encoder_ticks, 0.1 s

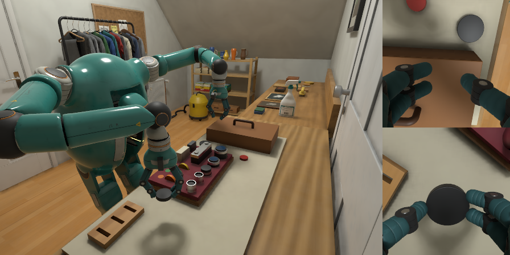R joints 73 62 -61 107 83 -89 21, 446 -215 104, 0 0 -100, 78 62 0, 41, tips 0 -29 145, 12 29 146, -12 29 146. L joints 81 91 -71 121 -83 81 -131, 383 328 166, 0 0 -100, -100 -1 0, 30, tips 0 24 145, 12 -23 147, -12 -23 147. Torso joints 475. Base. Camera 775 -608 508, -47 80 -37, 87 50 -2
2876,2756,1355,3271,2996,1030,2290,41,0,-29,145,12,29,146,-12,29,146,2973,3081,1241,3419,1109,2971,556,30,0,24,145,12,-23,147,-12,-23,147,475,0,0,2048

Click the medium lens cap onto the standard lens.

2918,2655,1342,3235,2981,1002,2355,26,0,-19,142,12,20,145,-12,21,145,2973,3081,1241,3419,1109,2970,556,31,0,24,145,12,-23,147,-12,-23,147,475,0,0,2048
